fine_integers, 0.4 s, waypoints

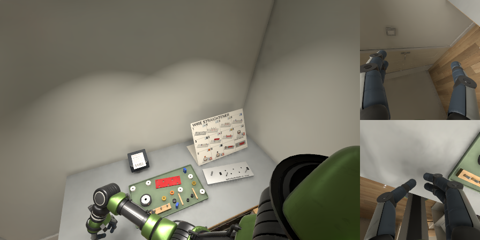R 499 100 913, 0 0 -100, 34 -94 0, 15, tips 0 -16 146, 12 15 147, -12 15 147. L 495 388 1178, 83 33 -44, -41 -16 -90, 126, tips 0 75 145, 12 -74 147, -12 -74 147. Base. Camera 107 -42 1771, 66 -40 -63, -51 -86 0
49929,10027,91350,30914,5438,-20,1464,0,-1635,14561,1151,1538,14657,-1151,1539,14657,49515,38786,117780,-17442,11811,-7382,12610,0,7519,14543,1152,-7408,14653,-1151,-7408,14653,0,0,0

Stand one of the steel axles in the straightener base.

49838,10179,91439,30912,5444,-16,1445,0,-1630,14615,1152,1517,14696,-1151,1516,14696,49404,38989,117824,-17440,11809,-7384,12610,0,7519,14543,1152,-7410,14652,-1151,-7410,14652,627,-939,17
